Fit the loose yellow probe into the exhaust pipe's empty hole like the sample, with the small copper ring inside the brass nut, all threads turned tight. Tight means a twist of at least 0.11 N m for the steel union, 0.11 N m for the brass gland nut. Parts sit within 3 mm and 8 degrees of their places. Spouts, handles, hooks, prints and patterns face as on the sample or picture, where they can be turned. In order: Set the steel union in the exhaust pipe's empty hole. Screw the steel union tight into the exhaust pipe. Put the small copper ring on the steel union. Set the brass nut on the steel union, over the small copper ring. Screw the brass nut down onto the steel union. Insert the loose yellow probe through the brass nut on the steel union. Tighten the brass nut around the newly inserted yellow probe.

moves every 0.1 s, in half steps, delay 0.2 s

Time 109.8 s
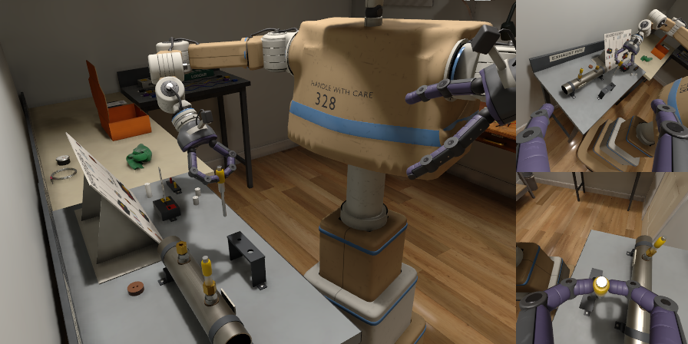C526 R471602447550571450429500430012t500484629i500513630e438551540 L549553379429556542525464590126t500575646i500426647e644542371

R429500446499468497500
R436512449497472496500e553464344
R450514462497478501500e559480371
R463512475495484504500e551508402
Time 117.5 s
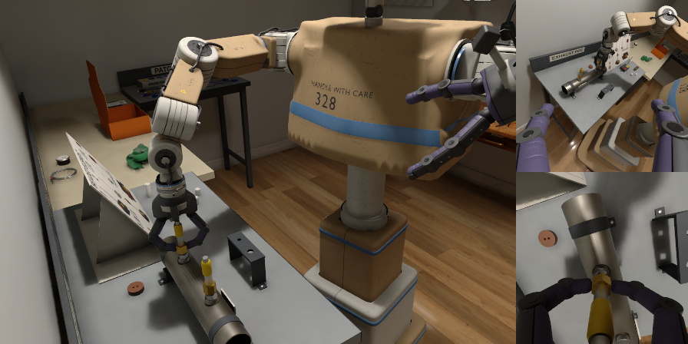C526 R449636431500600500599500512018t500482629i500516629e461545481 L550553379429556542525464590126t500575646i500426647e644542371

R500496504500598500500t500518490i500475484
R500496504500598500500i500474484e505506491
R500496504500600500500i500474483
R500498504500596500500e507500495
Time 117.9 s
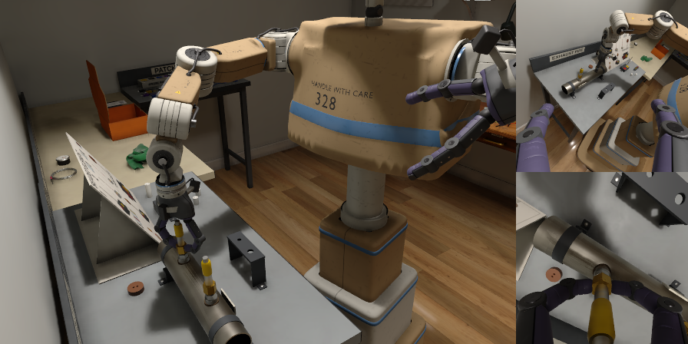C526 R449636431500600500581500442017t500483629i500516629e461549481 L550553379429556542525464590126t500575646i500426647e644542371

R500498504500598500500
R500498504500598500500t500516490i500475484e506498494
R500498504500584500500
R500498504500572500500e507500495
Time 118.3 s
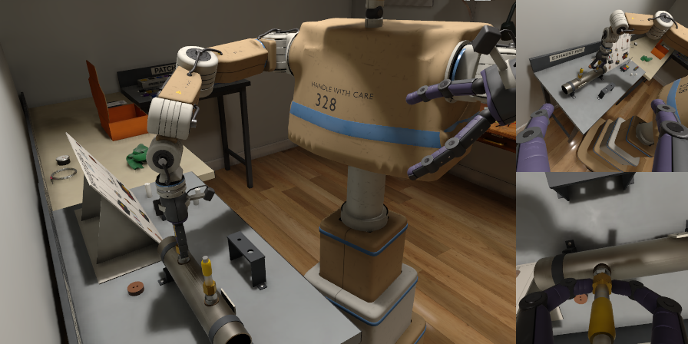C526 R449636431500600500523500403016t500483629i500516630e461549481 L550553379429556542525464590126t500575646i500426647e643542370

R500498504500556500500
R500498504500542500500
R499500506500524500500e506500497
Rt500516489i500476484
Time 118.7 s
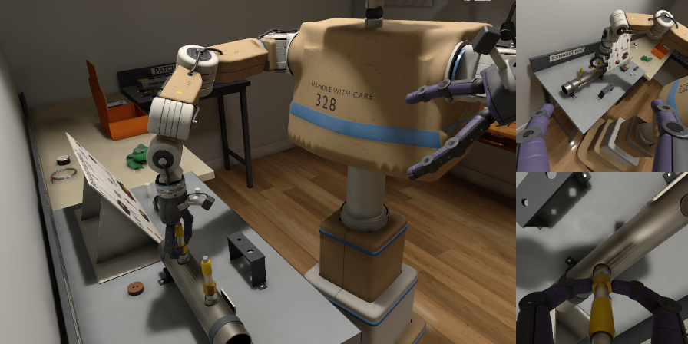C526 R449636431500600500479500402018t500483630i500517631e461548480 L550553379429556542525464590126t500575646i500426647e643542370

R496500507500504500500
hold
Rt500513492i500481489
Rt500504498i500493497
